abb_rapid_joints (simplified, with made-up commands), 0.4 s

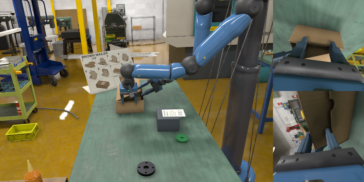R joints -39 -2 100 -51 -58 -30, 541 -27 116, 88 -13 -45, -45 6 -89, 42. L joints -10 37 57 22 -93 -86, 623 31 88, -5 -38 -92, 99 -14 0, 66. Torso joints 762. Base. Camera 761 1156 616, -15 -91 -38, -98 18 -4
T_ROB_R: MoveAbsJ [-39.2,-2.1,99.7,-51.0,-57.6,-30.3], v10, fine, tool0;
T_ROB_R: g_MoveTo 42.4;
T_ROB_L: MoveAbsJ [-10.3,36.7,57.5,22.4,-93.0,-86.4], v10, fine, tool0;
T_ROB_L: g_MoveTo 65.9;
Set_torso [761.9];
Set_base [0.0,0.0,0.0];

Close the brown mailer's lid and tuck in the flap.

T_ROB_R: MoveAbsJ [-38.3,-1.5,100.2,-47.2,-59.0,-33.4], v40, fine, tool0;
T_ROB_R: g_MoveTo 41.6;
T_ROB_L: MoveAbsJ [-10.6,36.8,55.8,21.9,-91.8,-86.6], v20, fine, tool0;
T_ROB_L: g_MoveTo 66.3;
Set_base [-0.1,0.0,0.0];
